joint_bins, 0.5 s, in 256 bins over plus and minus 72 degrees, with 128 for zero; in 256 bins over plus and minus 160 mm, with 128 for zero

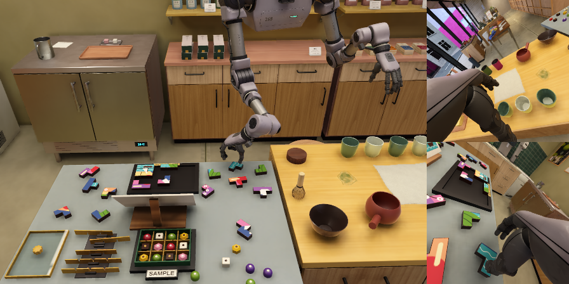R joints 13 -3 67 -29 -107 134, 387 -335 50, -1 0 -100, -70 -71 0, 55, tips 15 11 124, 24 82 125, 5 82 125, -11 40 66, -27 38 60. L joints -1 21 137 17 -97 16, 419 321 311, 0 1 -100, -100 0 0, 96, tips 15 12 123, 26 -105 124, 5 -106 125, -16 -106 122, -40 -102 103. Torso joints 607. Base. Camera 1484 -755 953, -79 24 -57, 30 95 -1

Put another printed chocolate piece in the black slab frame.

131 126 121 127 130 131 147 128 128 128 128 128 128 128 128 128 128 128 128 128 128 128 128 128 128 128 128 128 255 128 128 128 128 128 128 128 128 128 128 128 128 128 128 128 128 128 128 128
